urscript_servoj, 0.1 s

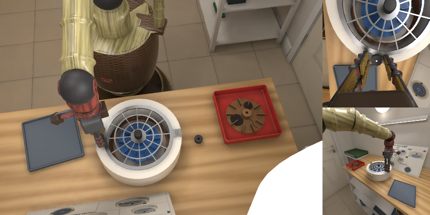R joints -17 12 19 77 0 71 -108, 615 179 113, 0 0 -100, 83 56 0, 36. Torso joints 26. Camera 942 459 1025, -45 -12 -88, -25 97 0
servoj([-0.2949, 0.2118, 0.3396, 1.3373, 0.0023, 1.2461, -1.8765])
rq_move(186)
set_torso([0.026])

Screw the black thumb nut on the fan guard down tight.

servoj([-0.2957, 0.2154, 0.3381, 1.3334, 0.0017, 1.2508, -2.3814])
